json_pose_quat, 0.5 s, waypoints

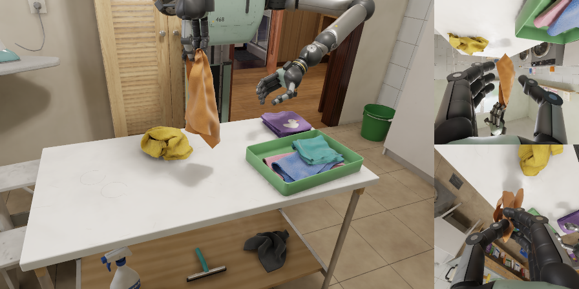R 576 -327 1164, 16 -3 -99, -76 63 -14, 0, tips 0 -4 143, 23 3 144, 0 13 147, -23 4 144. L 516 -41 982, 26 -84 -47, 96 27 5, 41, tips 0 30 145, 23 -29 146, 0 -29 147, -23 -29 146. Base. Camera 1327 -592 1374, -78 36 -51, 40 92 3
{"right": {"position": [0.576, -0.327, 1.164], "rotation": [0.065, -0.426, 0.901, -0.048], "gripper": 0.000, "thumb": [0.000, -0.004, 0.143], "index": [0.023, 0.003, 0.144], "middle": [0.000, 0.013, 0.147], "ring": [-0.023, 0.004, 0.144]}, "left": {"position": [0.516, -0.041, 0.982], "rotation": [0.424, 0.527, 0.676, -0.293], "gripper": 0.041, "thumb": [0.000, 0.030, 0.145], "index": [0.023, -0.029, 0.146], "middle": [0.000, -0.029, 0.147], "ring": [-0.023, -0.029, 0.146]}, "base": [0.000, 0.000, 0.000]}

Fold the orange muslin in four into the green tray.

{"right": {"position": [0.563, -0.274, 1.165], "rotation": [0.062, -0.425, 0.902, -0.032], "thumb": [0.000, 0.002, 0.139], "middle": [0.000, 0.003, 0.144], "ring": [-0.023, 0.003, 0.144]}, "left": {"position": [0.510, -0.058, 0.982], "rotation": [0.435, 0.506, 0.670, -0.326], "gripper": 0.039, "index": [0.023, -0.028, 0.146], "middle": [0.000, -0.027, 0.146], "ring": [-0.023, -0.028, 0.146]}}
